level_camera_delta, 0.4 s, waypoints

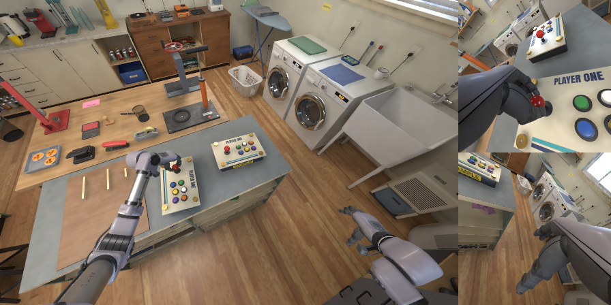R 459 661 81, 0 100 0, 20 0 98, 96, tips 15 -12 123, 26 105 124, 5 106 125, -16 106 122, -40 102 103. L -296 747 387, 0 100 0, -67 0 -74, 24, tips 19 -26 124, 22 -66 125, 5 -66 125, -12 -43 55, -28 -40 50. Base. Head 11 57. Camera 855, 0 84 54, 100 0 0

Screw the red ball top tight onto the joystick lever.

R500500500 L500500501500499500488t499501500i500499500m500499500r500500500l500500500 B500500500 E499500
